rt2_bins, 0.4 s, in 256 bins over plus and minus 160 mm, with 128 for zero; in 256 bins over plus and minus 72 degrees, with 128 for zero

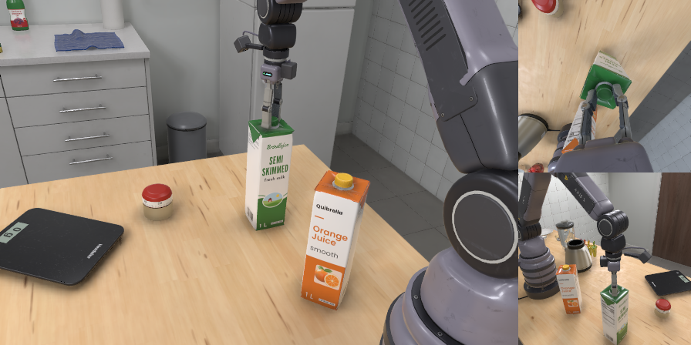R 477 78 1141, 1 0 -100, 71 -70 1, 26. Camera -237 324 1461, 82 -26 -51, -27 -96 5

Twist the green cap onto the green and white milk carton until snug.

0 129 128 128 128 128 123 254
